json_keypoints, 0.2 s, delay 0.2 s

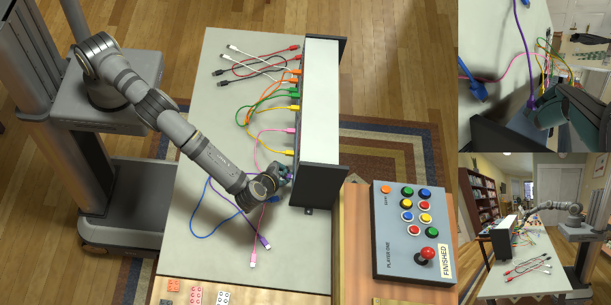R 595 -184 89, 74 17 -65, -23 97 0, 0, tips 22 38 100, 13 56 106, 6 38 53. Base. Camera 491 -824 1262, -6 51 -86, 99 12 0
{"arm": {"points": [506.1, -204.2, 167.8, 596.9, -193.4, 89.4, 592.4, -173.9, 89.4], "thumb": [22.5, 38.3, 100.4], "index": [12.6, 56.2, 106.5], "middle": [5.5, 37.8, 52.7]}, "base": [0.0, 0.0, 0.000]}

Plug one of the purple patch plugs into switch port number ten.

{"arm": {"points": [500.8, -199.0, 166.0, 592.6, -189.6, 88.6, 588.4, -170.1, 88.6], "thumb": [19.8, 50.3, 95.4], "index": [17.1, 30.2, 96.5], "middle": [5.5, 37.8, 52.1]}}
